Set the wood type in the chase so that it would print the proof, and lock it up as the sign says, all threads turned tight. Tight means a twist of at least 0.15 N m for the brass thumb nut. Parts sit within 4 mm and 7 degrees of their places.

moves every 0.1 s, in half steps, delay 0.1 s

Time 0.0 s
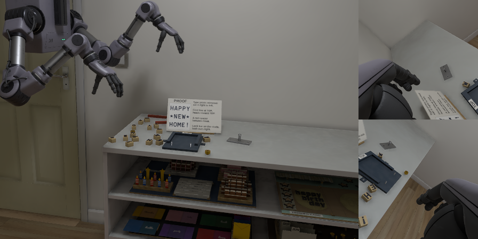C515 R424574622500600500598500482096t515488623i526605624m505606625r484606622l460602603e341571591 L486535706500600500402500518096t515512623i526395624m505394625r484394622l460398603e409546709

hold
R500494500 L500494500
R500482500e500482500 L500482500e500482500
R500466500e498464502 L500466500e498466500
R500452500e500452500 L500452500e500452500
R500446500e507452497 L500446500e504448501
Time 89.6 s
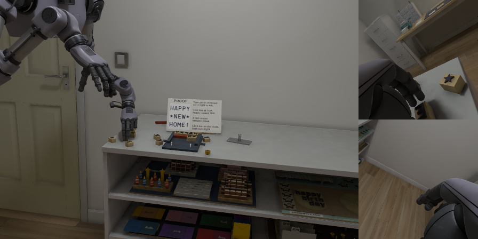C515 R436553522500600500591500458096t515488623i526605624m505606625r484606622l460602603e348549513 L438634660503597478483523596033t515477624i523429625m505429626r489460566l473462560e375546724

L500502500t500496500i500504500m500505500
Lt500501500i500504500m500501500
Lt500498499i500501500m500502499
L500500500t500493498i500502499m500504498r500500498l500500498
L500494500t501490498m500505498r500500497
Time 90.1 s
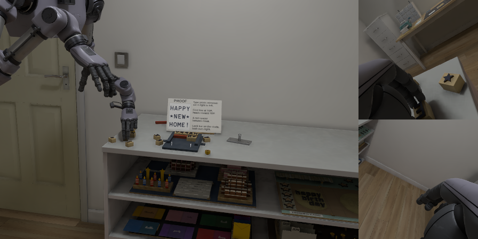C515 R436553522500600500591500458096t515488623i526605624m505606625r484606622l460602603e348549513 L438634660503597478483522596029t515476624i522431625m505432626r489460566l473462559e375547724

L500486500i500503499r500500497l500500497
L500472500r500500497
L500460500t500492499r500500497l500500498
L500454500r500500497l500500498
L500456500
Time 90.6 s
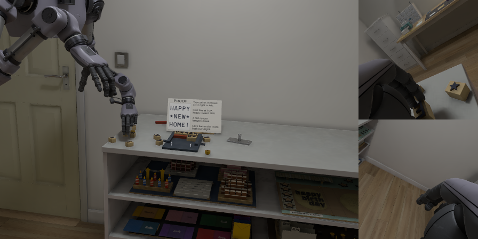C515 R436553522500600500591500458096t515488623i526605624m505606625r484606622l460602603e348549513 L437628660503597478483522596027t515474624i522432625m505432625r489460561l473462556e375543727

L500466500r500499497l500499498
L500480500
L500490500r500499498l500499498
hold
Lr500499499l500499498
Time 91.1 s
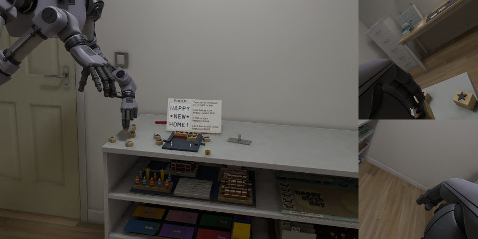C515 R436553522500600500591500458096t515488623i526605624m505606625r484606622l460602603e348549513 L437621660503597478483522596027t515474625i522432625m505432625r488459557l473461553e376538733

hold
B500500499
B500500490
B500500473
B500500455
B500500441
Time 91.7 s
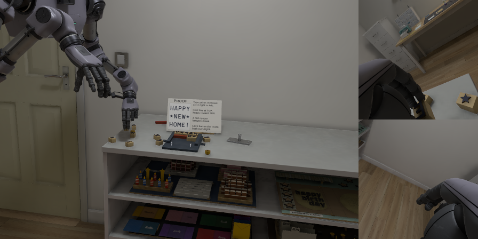C515 R431553519500600500589500453096t515488623i526605624m505606625r484606622l460602603e345549514 L439621657502597478488523597027t515474625i522432625m505432625r488458556l472461551e380538732

B500500437
B500500442
L500500500 B500500453
B500500470
hold
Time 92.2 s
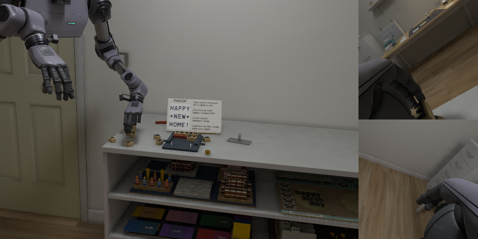C515 R408553507501600500577500437096t515488623i526605624m505606625r484606622l460602603e322549520 L444621641498597478508522597027t515474625i522432625m505432625r488458556l472461551e402538727

hold
hold
hold
hold
L507504497500492500500
L515506494500482500500
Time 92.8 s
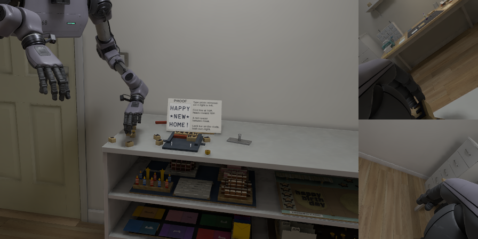C515 R407553507500600500577500436096t515488623i526605624m505606625r484606622l460602603e320549521 L445621640498597478508523597027t515474625i522432625m505432625r488458556l472461551e404538726

L528506489500466500500
L542502486500452500500
L553500482500436500500
L557500482501428497500
L559502486501422497500
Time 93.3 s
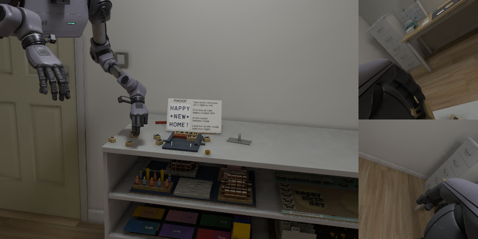C515 R407553507500600500577500436096t515488623i526605624m505606625r484606622l460602603e320549521 L454622637504597478475522594027t515474625i522432625m505432625r488458556l472461551e394544720

L558500490501424497500
L559498492499424498500
L556500495501426497500
L553500499502426499500
L552500501502426499500
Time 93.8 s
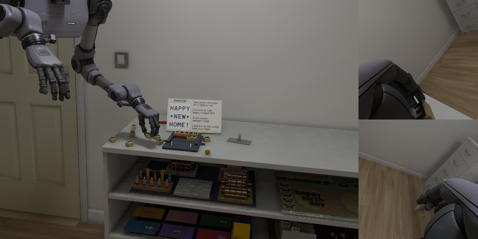C515 R407553507500600500577500436096t515488623i526605624m505606625r484606622l460602603e320549521 L469622635517598486421522557027t515474625i522432625m505432625r488458556l472461551e378555697

L554498507501424497500
L556498511500422496500
L556498517501422497500
L554498522502424499500
L553500527502422499500
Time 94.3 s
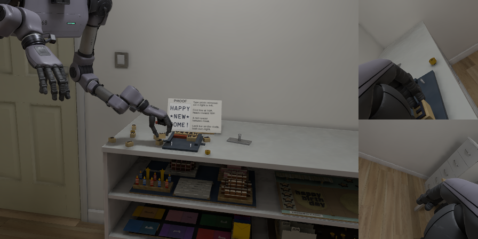C515 R407553507500600500577500436096t515488623i526605624m505606625r484606622l460602603e320550521 L483622638522598500403522495027t515474625i522432625m505432625r488458556l472461551e382563681

L550500530502422499500
L550498534502424499500
L549498539502424499500
L549498543503422501500
L546500547503424501500
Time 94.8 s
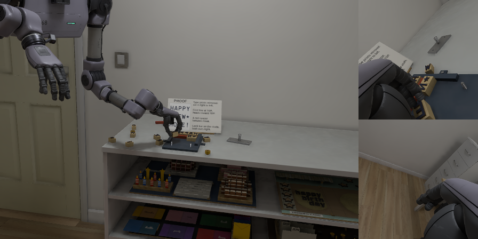C515 R407553507500600500577500436096t515488623i526605624m505606625r484606622l460602603e320549521 L496622647518597514428522434027t515474625i522432625m505432625r488458556l472461551e401569667

L541508546503430501500
L534518545503440501500t501491498m500503500r500499499l500499500
L526522535501456502500
L516522524501470502500
L506514510500486500500
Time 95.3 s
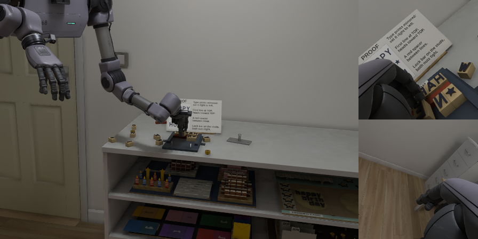C515 R407553507500600500577500436096t515488623i526605624m505606625r484606622l460602603e320549521 L506626658507597521475522406027t515474624i522431625m505432626r488457556l472460551e425568660

Lt500492498m500505498
hold
hold
L501504502500500506500
L501508502500498511500
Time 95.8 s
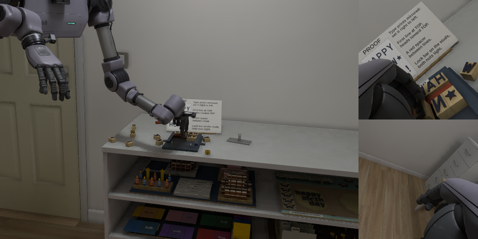C515 R407553507500600500577500436096t515488623i526605624m505606625r484606622l460602603e320549521 L507627659505597522481522404027t515474624i522431625m505432626r488457555l472460551e428567659

L503512501499500509500
L503516501
L503514503
L506508504
L506502504
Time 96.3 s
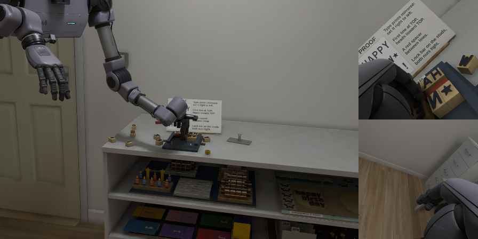C515 R407553507500600500577500436096t515488623i526605624m505606625r484606622l460602603e320549521 L507631660500598521480521404027t515474624i522431625m505432626r488457555l472460551e431566658

L505502502t501494499i500502500m500503500
L504502500t500498500i500501500m500501500
Lt500500499i500499500m500499500
Lt500500499
L500502500t500500499i500498500m500498500
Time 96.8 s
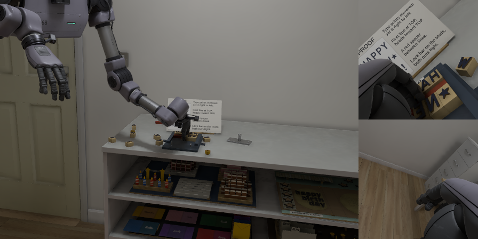C515 R407553507500600500577500436096t515488623i526605624m505606625r484606622l460602603e320549521 L508631660500598522480521404029t515476624i522432625m505432625r488457555l472460551e432566658

Lt500501500i500498500
Lt500502500i500496500m500497500
Lm500497500
Li500497500m500497500
Li500499500m500497501
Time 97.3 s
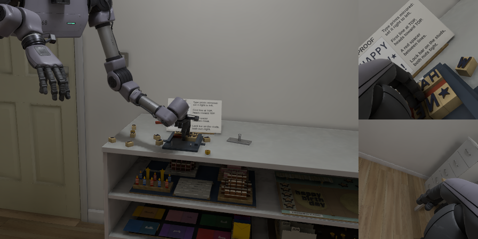C515 R407553507500600500577500436096t515488623i526605624m505606625r484606622l460602603e320549521 L508631660500598522480521404034t514478624i523428625m505429625r488457555l472460551e432566658

Lm500498501
Li500502500
L499498498
L499496496i500502500
L500488496r500501502l500501502
L500478496m500501500r500502506l500501504
L501474497500508500500i500499501r500503507l500501504
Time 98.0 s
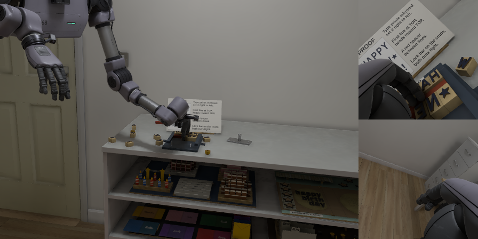C515 R407553507500600500577500436096t515488623i526605624m505606625r484606622l460602603e320549521 L508630660500598521480521404035t514478624i523429625m505427626r488457556l472460552e431566658

L504474500498518501500i500500501m500503500r500502508l501502506
L510474505496536501500t501499500m500502499
L519474505496552501500t501494499i500503499m500504498r500500501l500501501
L523484508494568502500t500499501i500501500m500501500r500500501l500500501
L525496510494574502500t500499500i500502499m500501500r500499500
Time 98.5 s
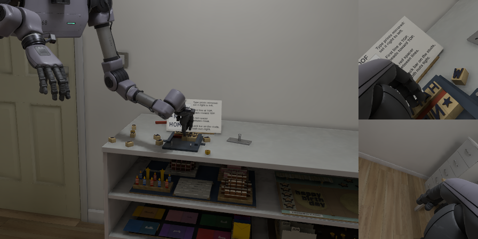C515 R407553507500600500577500436096t515488623i526605624m505606625r484606622l460602603e320549521 L511623660504598519457519412031t515476624i523430625m505430625r489460565l473463559e426567665

L528500511494580502500t500502501i500499500m500499501r500500501
L527500509493580503500
L527500509493580505500
L529500508496582506500
L529500508496580506500
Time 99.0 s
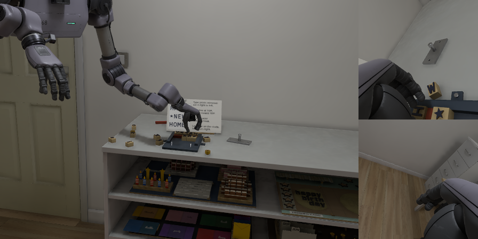C515 R407553507500600500577500436096t515488623i526605624m505606625r484606622l460602603e320549521 L518622662510599509409513461032t515477625i523430625m505430625r489460566l473462559e420564688

L529500508496580506500
L530500510497580508500
L530498510497580508500
L531498509498576507500
L530500510500572506500
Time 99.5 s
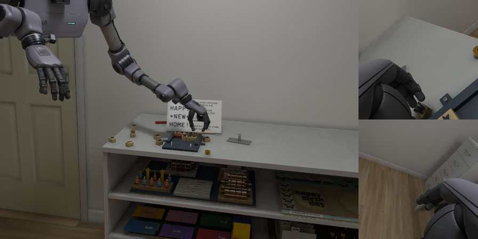C515 R407553507500600500577500436096t515488623i526605624m505606625r484606622l460602603e320549521 L525622663507600500405506532032t515477625i523429625m505430626r489460566l473462559e429552707

L529500508500570506500
L527500509502570506500
L526504507502568506500
L525512503502564506500
L520518503501556504500
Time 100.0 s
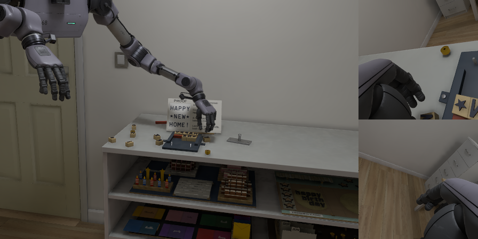C515 R407553507500600500577500436096t515488623i526605624m505606625r484606622l460602603e320549521 L532623665501600500442501581032t515477625i523429625m505430626r489460566l473462559e447543707

L513522499501540502500
L504522500501522502500
L502514499501510502500
hold
L500500500502500499500
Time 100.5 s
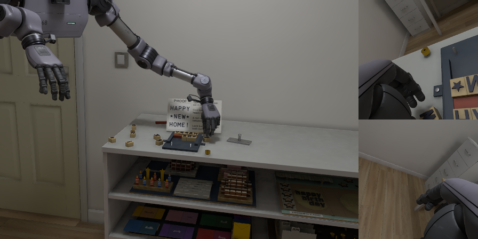C515 R407553507500600500577500436096t515488623i526605624m505606625r484606622l460602603e320550521 L535628666499600500470500595032t515477625i523429625m505430626r489460566l473462559e459544694

hold
hold
L501502502
L501508502
L500516500499500498500
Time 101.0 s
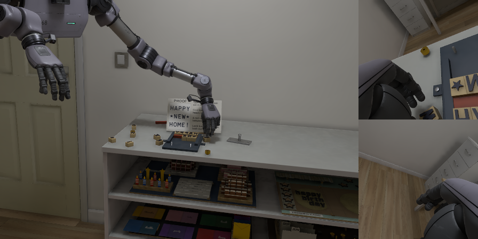C515 R407553507500600500577500436096t515488623i526605624m505606625r484606622l460602603e320549521 L535628666499600501470499595032t515477625i523429625m505430626r489460566l473462559e458544694

L500524500
L500526500
L502524499t500497500i500501500m500502500
L500520500t500494500i500504500m500505500
L500514500m500506500
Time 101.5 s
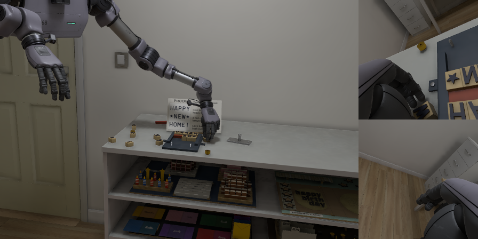C515 R407553507500600500577500436096t515488623i526605624m505606625r484606622l460602603e320549521 L535633666500600500470500595031t515476625i523430625m505431626r489460566l473462559e461545688

Lt500495500i500504500m500506500
Lt500495500i500504500m500506500
Lt500500499i500504500m500501499
Lt500501499i500505500m500500499
Lt500494499i500501500m500504499
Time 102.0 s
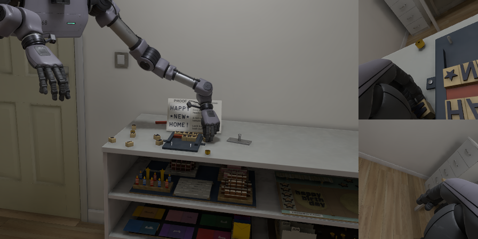C515 R407553507500600500577500436096t515488623i526605624m505606625r484606622l460602603e320549521 L535635666500600500470500595020t515472625i522435625m505437626r489460566l473462559e462545686

L500494500t501488498i500501499m500506499r500500498l500500498
L498486501500498500500t501487497i500501499m500506498r500500497
L493472498500492500500i500503499r500500497l500500497
L486462491500484500500t500491498i500504499r500500497
L468456478500470500500m500507497r500500497l500500498
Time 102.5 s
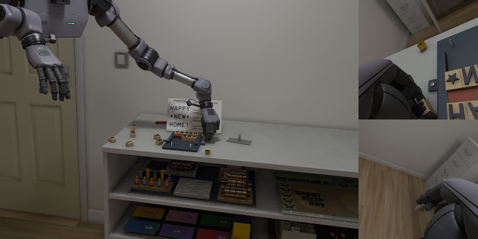C515 R407553507500600500577500436096t515488623i526605624m505606625r484606622l460602603e320549521 L535632666500600500468500595019t515470624i522435625m505437626r489460563l473462557e459545691

L452458465500454500500r500500497l500500498
L437468454500444500500
L434480446497438499500m500506498r500499497l500499498
L431494445497434499500
L431506445499432498500r500499498l500499498
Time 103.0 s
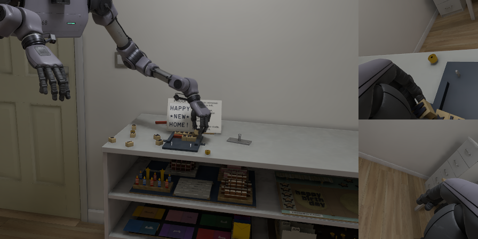C515 R407553507500600500577500436096t515488623i526605624m505606625r484606622l460602603e320549521 L522623657500600501433499574019t515470625i522436625m505437626r489460559l473462554e438548708

L437518449499436498500
L445528457499442498500t501490497r500499499l500499498
L458528469500456500500
L472520479500474500500
L487510490500486500500m500507497r500499499l500499499
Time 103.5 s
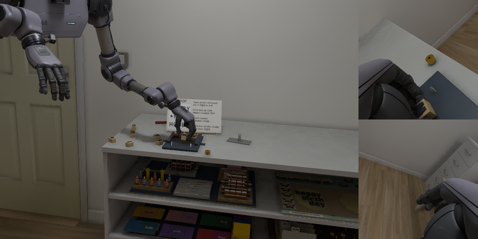C515 R407553507500600500577500436096t515488623i526605624m505606625r484606622l460602603e320550521 L507627645500600500405500530019t515470624i522436625m505437626r488458557l472461551e415562694

hold
hold
hold
hold
L499504498504502499500
L499508498505504496500
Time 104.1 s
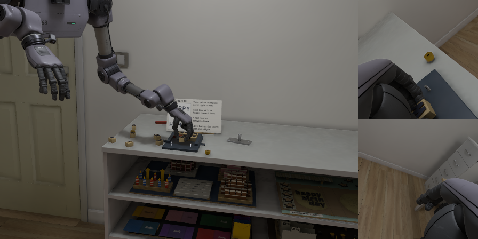C515 R407553507500600500577500436096t515488623i526605624m505606625r484606622l460602603e320549521 L505629644500600500403500524019t515470624i522436625m505437626r488457556l472460550e413563691

L499514498505502496500
L498518501502500499500
L500514500
L500510500t500493498i500503499m500505498
Lt500498500i500501500m500502500
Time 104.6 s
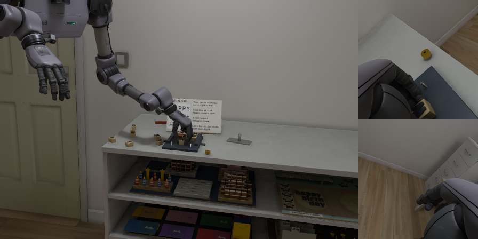C515 R407553507500600500577500436096t515488623i526605624m505606625r484606622l460602603e320549521 L505632644502600503403501525019t515470624i522436625m505437626r488457556l472460550e412564688

Lt500501500i500499500m500499500
hold
Li500499500m500499500
Lt500501500i500498500m500499500
Lt500503500i500497500m500497500
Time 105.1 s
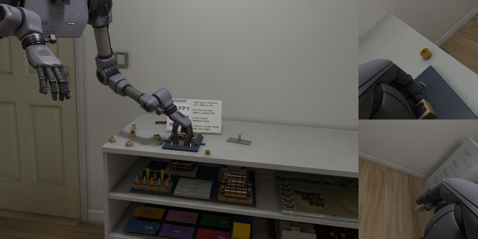C515 R407553507500600500577500436096t515488623i526605624m505606625r484606622l460602603e320549521 L505632643502600503403501525022t515472625i522434625m505436626r488457556l472460550e412564688

Lt500504500i500497500m500496500
Lt500502500m500496500r500501503l500501503
Lr500501505l501502505
Lr500501505l501502506
Lr500501505l500501505
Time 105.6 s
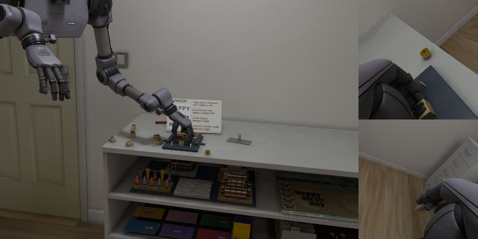C515 R407553507500600500577500436096t515488623i526605624m505606625r484606622l460602603e320549521 L505632643502600503403501525029t515475625i522431625m505431626r488458560l473461554e412564688

Lr500501505l500501504
Lr500501504
hold
hold
L500492500499492498500
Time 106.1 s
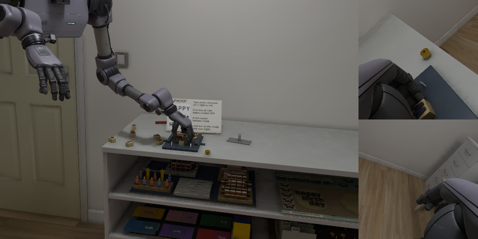C515 R407553507500600500577500436096t515488623i526605624m505606625r484606622l460602603e320549521 L505632643502600503403501525029t515475625i522431625m505431626r489460566l473463559e412564688

L500482500499482498500
L500466500500468496500
L499454498500452494500t500501500i500499500m500499499
L499460498499438492500t500505500i500495500m500496499
L499474498500430489500m500495500
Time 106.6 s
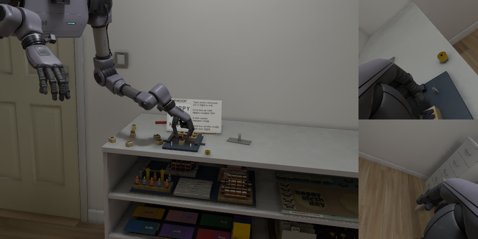C515 R407553507500600500577500436096t515488623i526605624m505606625r484606622l460602603e320549521 L505625643504600503400505498030t515476625i523430625m505430625r489460566l473463559e410565685

L499486498502426489500
L499496496503426490500
L499500498505426492500
L500502496507426491500
L500502496508426493500
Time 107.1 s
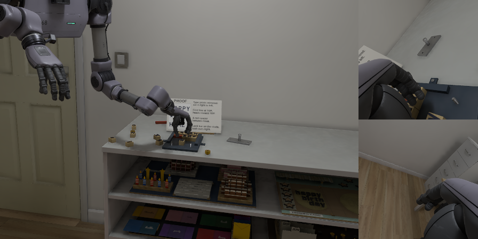C515 R407553507500600500577500436096t515488623i526605624m505606625r484606622l460602603e320550521 L505622644510599510424514437039t515480625i523426625m505426625r489460566l473463559e410569667

L500500496508426493500
L501500497509432495500
L501502497507442497500
L502508499506460500500
L502512499504474500500
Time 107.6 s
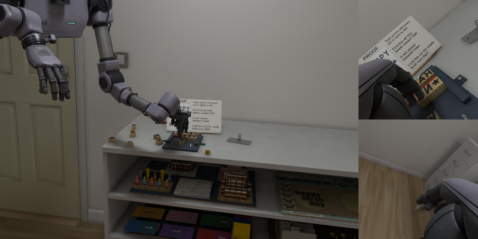C515 R407553507500600500577500436096t515488623i526605624m505606625r484606622l460602603e320550521 L505623643506598521473522406039t515480625i523426625m505426625r489460566l473463559e424567650

L500510500502488499500
L500504500500496500500
hold
hold
L500502500
L501508502498500501500
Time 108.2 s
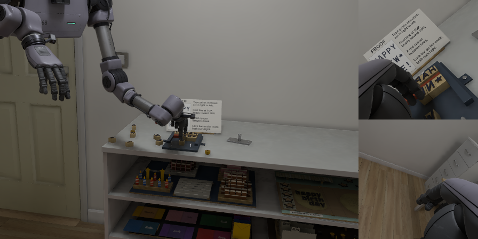C515 R407553507500600500577500436096t515488623i526605624m505606625r484606622l460602603e320549521 L505624643505597523481523405039t515480625i523426625m505426625r489460566l473463559e428566646

L501516502
L501522502
L500526500
L499524498t500496500i500502500m500502500
L499518498t500493500i500505500m500505500
